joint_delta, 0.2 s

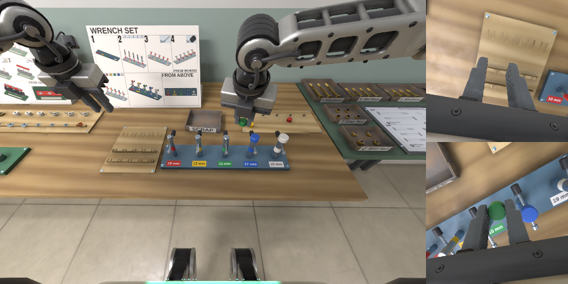R joints 107 28 -104 110 -93 82 -81, 436 -83 139, 25 -8 -96, -29 -96 0, 22. L joints 112 63 -108 104 -88 79 -141, 472 312 155, 21 0 -98, -1 -100 0, 25. Torso joints 357. Base. Head 0 50. Camera 117 0 426, 64 0 -77, 0 -100 0

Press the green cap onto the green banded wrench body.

R497437516510508510572479 B500500500
